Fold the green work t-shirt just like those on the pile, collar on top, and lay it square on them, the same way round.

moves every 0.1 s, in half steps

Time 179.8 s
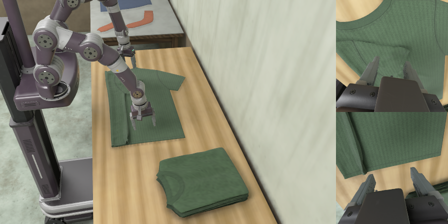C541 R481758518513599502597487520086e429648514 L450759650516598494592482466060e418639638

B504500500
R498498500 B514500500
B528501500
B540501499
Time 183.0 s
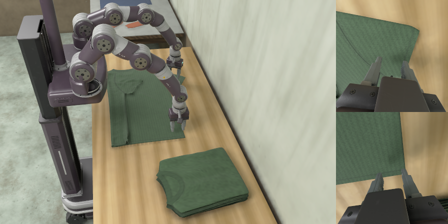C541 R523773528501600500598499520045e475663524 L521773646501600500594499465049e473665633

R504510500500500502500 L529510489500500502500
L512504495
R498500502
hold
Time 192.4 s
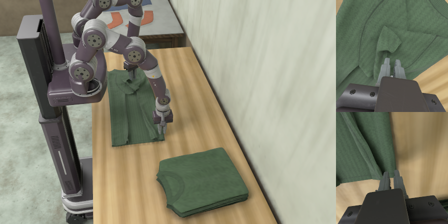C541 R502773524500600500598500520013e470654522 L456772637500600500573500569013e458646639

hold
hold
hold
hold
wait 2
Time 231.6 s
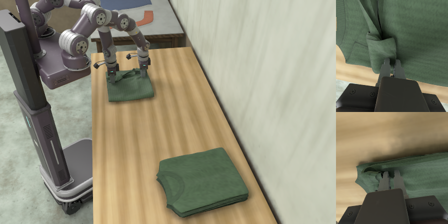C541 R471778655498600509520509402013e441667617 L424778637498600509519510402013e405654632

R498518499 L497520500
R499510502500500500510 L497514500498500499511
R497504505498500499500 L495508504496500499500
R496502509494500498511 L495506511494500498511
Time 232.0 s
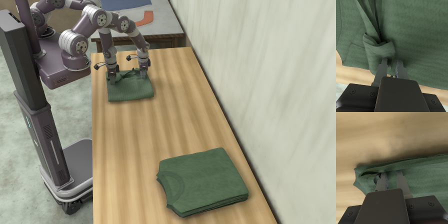C541 R471780656499600508520508402034e442670617 L424780637499600508519508402033e406656633

R496502509494500498500 L494504515494498498500
R496500512496500499510 L493504514496498499511
R495500511496500499500 L494504513496500499500
R495500511498500499510 L492504511497500500510
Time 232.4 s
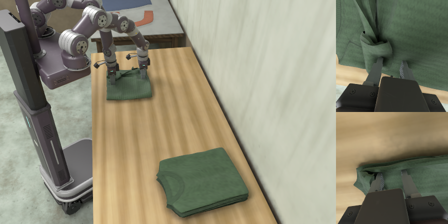C541 R470781658499600504520504402053e441672620 L424780640500600504520504402053e407656636

R496500512498500499500 L494504513497500500500
R498500510498500499510 L492504511497500500511
R496500512 L494504513
R495500511500500500510 L493504514498500499510
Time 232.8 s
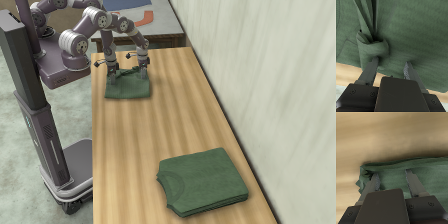C541 R470781661500600503520503402073e440673621 L423780642499600504520504402072e408655639

R495500511 L491504513
R495500511498500499510 L492504511497500500511
R496498512 L492504511
R498500510500500500510 L492504511497498500510
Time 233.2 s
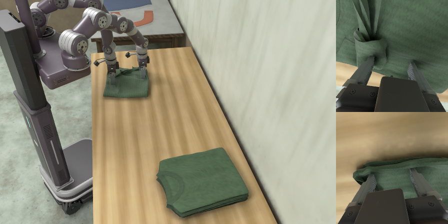C541 R469780663500600502520502402093e439674622 L423780644500600503519503402092e408655641

R496500509 L492504511
R496500509500500500500 L492506511
R497498508 L492504509
L492504504
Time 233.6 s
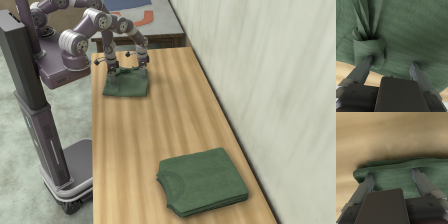C541 R469780665500600501520501402093e439675623 L422780646499600502520502402092e408655643

R499500502
hold
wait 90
R497496505
R495494511
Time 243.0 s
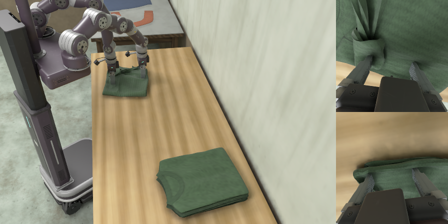C541 R469780665500600502520502402093e438675624 L422780646499600502520502402092e408655644

R495496521498500499500
R493498527496500499500
R492498529
R493500527 L493502500
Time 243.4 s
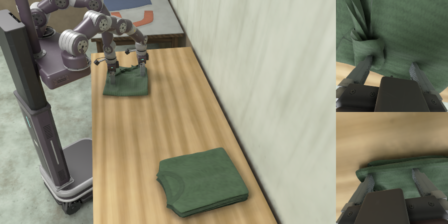C541 R468780670500600499520499402093e437679626 L422780646499600502520502402092e408655644

R496506517 L493494500
R497510508 L493482500500500500500
L494472501503504500500
L495468504507506500500
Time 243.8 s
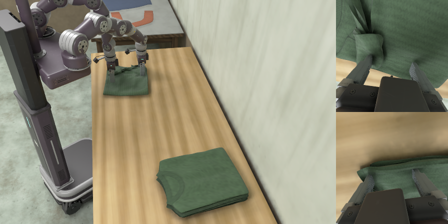C541 R467781673500600499520499402093e436682627 L422775647500600504518504402093e406651643

L494472508512506501500
L496476512514508500500
L498484520513510502500
L497488529513512502500
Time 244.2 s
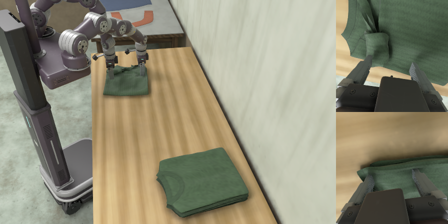C541 R467781673500600499520499402093e436682627 L422771650499599513512513402093e401648641

L494492533513512502500
L495494531513510502500
L495498521513508502500
L496502512513506502500
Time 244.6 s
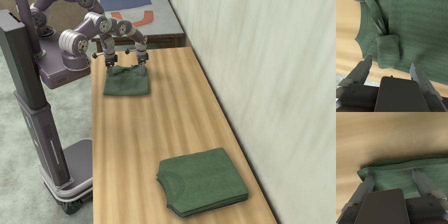C541 R467781673500600499520499402093e436682627 L421770657499597524504524403093e398649641

L498508506512504501500
L497516500512502501500e503524485
L498524496512500501500e511530481
L500524497510500500500
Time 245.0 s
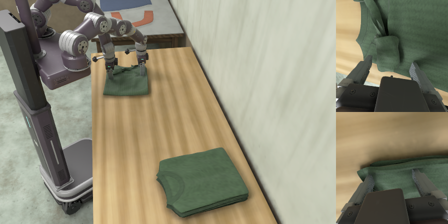C541 R467781673500600499520499402093e436682627 L421775657499595533502533405093e399654637

L498514510506500499500
L497504525
L498500530
L497500532
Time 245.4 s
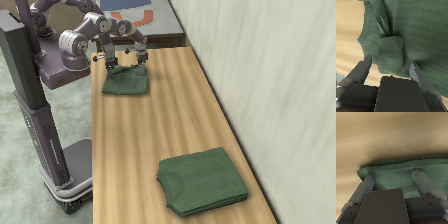C541 R467781673500600499520499402093e436682627 L421776661499594534503534406093e399656640

L498500530
L498500530
L497498532
L497498532
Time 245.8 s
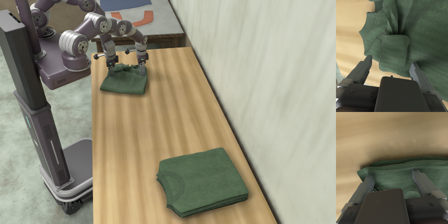C541 R467781673500600499520499402093e436682627 L420776669499594534502534406093e398656645

L498500530
L498500530
L498498530
L499498529
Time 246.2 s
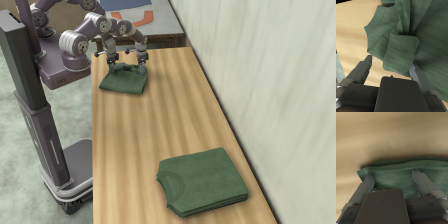C541 R467781673500600499520499402093e436682627 L420776676499594534502534406093e398657650

L499500519
hold
hold
hold
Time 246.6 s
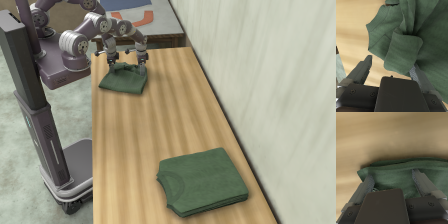C541 R467781673500600499520499402093e436682627 L420776678499594534502534406093e397657652

hold
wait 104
R501502498500504500500 L498502499
R504504498500510500500 L500506500500502500500
R507504497502516501500 L500506500500504500500
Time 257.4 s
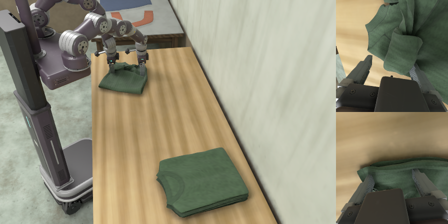C541 R468781673500600499516499401093e437683627 L420776678499594534502534406093e398657652

R510502500502522501500
R513502499500524500500e509504501 L500502500503504500500
R514502498500524500500e509502501
R512502496501524498500 L500502500502504501500
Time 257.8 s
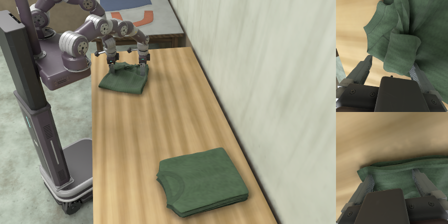C541 R470781673500600499499499400093e438683627 L421776678501594534500534406092e397657652

R512502496501524498500 L500502500502504501500
R513502495500526500500 L500502500502504501500
R513502495500524500500 L500502500502504501500
R509504497500518500500
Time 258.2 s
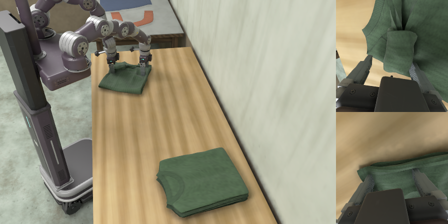C541 R473781673500600499481499402093e440685627 L421776678501594533497533406092e397657652

R507500497500512500500 L497502500501502498500
R502490497501508498500e505480503 L497496500
R500480497 L497490500
R498466499 L498484499
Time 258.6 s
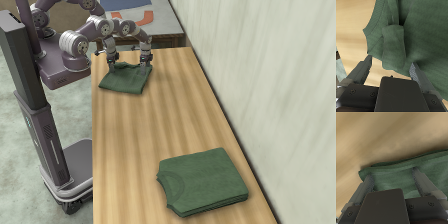C541 R474779672500600500475500403093e441681627 L421775678502594533496533406093e396656652

R498458499500500500496 L498476499
R498460496 L498474499
R494468491500498500492 L498478499
R489476480 L500484500
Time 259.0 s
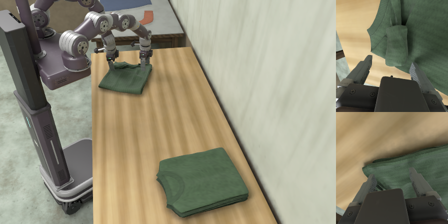C541 R474771672501600500475500403081e441672627 L421771678502594534496534406093e396652651

R481480465500498500492 L498490499
R472482446 L498494499496502502500
R462482432499498502491 L500496497492504501500
R455484425 L500498497490506500500
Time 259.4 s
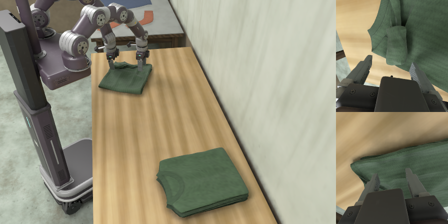C541 R469768663501600500476500403064e439659623 L421769678501595532495532405093e396650653

R452486422499500502492 L501500496490506500500
R446488423 L503500495490504500500
R445492428498498499492 L502500497489504502500
R446496441 L504500498489506502500
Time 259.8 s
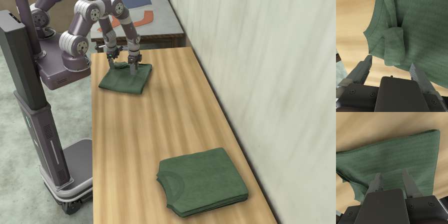C541 R457765645501600501477501403048e435648617 L422770677502597523490523403093e398649656

R445498452499498502494 L505500496490506500500
R446500462 L507500497490504500500
R445502471497500500493 L507498497490504500500
R443504477 L508498496489506502500
